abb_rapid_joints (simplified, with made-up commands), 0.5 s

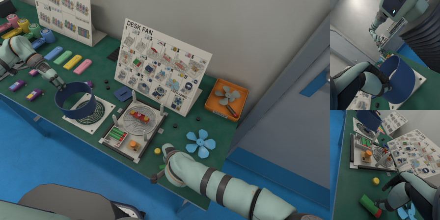R joints 59 97 -84 142 -165 47 -122, 359 -267 50, -2 -1 -100, 92 38 -2, 15, tips 13 20 105, 13 59 105, 5 36 62. L joints 62 50 -39 59 -98 113 54, 541 226 113, -8 -27 -96, 27 92 -29, 0, tips 13 -33 104, 18 -41 105, 3 -43 105. Torso joints 224. Base. Camera 127 -276 738, 54 7 -84, 19 -98 4
T_ROB_R: MoveAbsJ [59.5,96.5,-84.3,142.3,-164.5,46.6,-122.5], v10, fine, tool0;
T_ROB_R: g_MoveTo 14.9;
T_ROB_R: Set_thumb [13.1,20.1,104.6];
T_ROB_R: Set_index [13.1,58.9,105.3];
T_ROB_R: Set_middle [5.4,36.3,62.2];
T_ROB_L: MoveAbsJ [62.4,49.5,-39.4,59.3,-97.5,113.5,53.5], v10, fine, tool0;
T_ROB_L: g_MoveTo 0.0;
T_ROB_L: Set_thumb [12.5,-33.2,103.8];
T_ROB_L: Set_index [17.6,-41.2,104.8];
T_ROB_L: Set_middle [3.4,-43.1,104.5];
Set_torso [224.2];
Set_base [0.0,0.0,0.0];

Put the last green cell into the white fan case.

T_ROB_R: MoveAbsJ [32.4,98.0,-59.6,142.2,-164.5,42.3,-127.4], v300, fine, tool0;
T_ROB_R: g_MoveTo 14.7;
T_ROB_R: Set_thumb [13.0,19.4,104.6];
T_ROB_R: Set_index [13.1,58.0,105.3];
T_ROB_R: Set_middle [5.3,36.5,61.9];
T_ROB_L: MoveAbsJ [62.5,49.3,-39.6,58.8,-97.5,113.5,53.2], v10, fine, tool0;
T_ROB_L: Set_thumb [19.2,-70.2,79.8];
T_ROB_L: Set_index [13.7,-7.6,78.0];
T_ROB_L: Set_middle [4.3,-24.6,90.9];
Set_torso [225.3];
Set_base [0.0,-0.1,0.0];
